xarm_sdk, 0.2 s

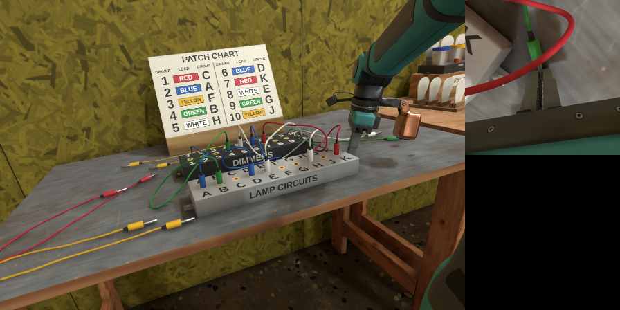R 416 -268 19, 13 11 -98, 63 -77 0, 5. Camera 4 355 312, 81 -46 -36, -53 -84 -11
arm.set_servo_cartesian([416.3, -268.2, 19.2, -179.9, -10.1, 39.4])
arm.set_gripper_position(35)

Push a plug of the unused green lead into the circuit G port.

arm.set_servo_cartesian([409.1, -321.4, 19.4, -180.0, -10.0, 54.3])
arm.set_gripper_position(2)
